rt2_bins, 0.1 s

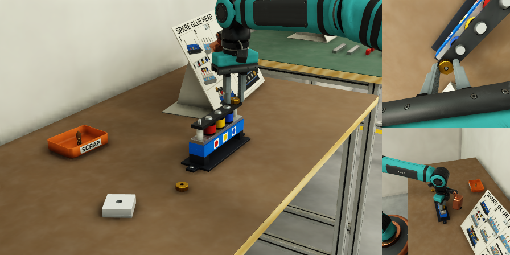R 503 -371 121, 0 0 -100, 79 61 0, 27. Camera 205 878 573, 29 -87 -39, -95 -31 -1

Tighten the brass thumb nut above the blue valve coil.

0 128 128 128 128 128 128 255
